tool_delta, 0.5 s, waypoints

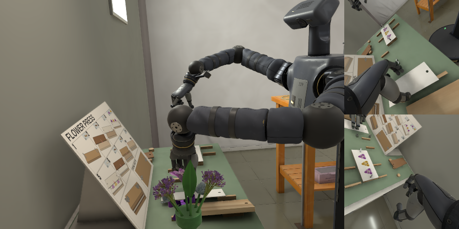R 29 274 1269, 0 100 0, -83 0 -56, 29, tips 16 17 107, 16 78 108, 6 43 74, -10 40 66, -21 39 60. L 27 376 751, 1 98 -20, 1 -20 -98, 61, tips 15 -9 124, 24 -85 125, 6 -85 125, -10 -40 66, -21 -39 59. Base. Camera 423, -2 21 98, 100 8 0

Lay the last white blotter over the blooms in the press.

R500500500t500499501i500500500m500500500r500500499l500500500 L500500520499500501501t500500500i500500500m500500500r500500500l500500500 B500500500
